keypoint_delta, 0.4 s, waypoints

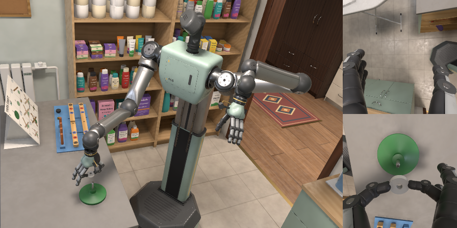R -243 1185 1120, -1 100 -1, -81 -1 -59, 29, tips 0 -25 129, 23 77 145, 0 21 130, -23 78 145. L 357 801 1079, -21 91 -36, -30 29 91, 126, tips 0 76 145, 23 -74 147, 0 -74 147, -23 -74 147. Base. Camera 2151, 8 56 83, 99 -14 0

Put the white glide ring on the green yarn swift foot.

R517529480482501493506500510t500504499i500501500m500495498 L500500500500500499500500499 B500500500
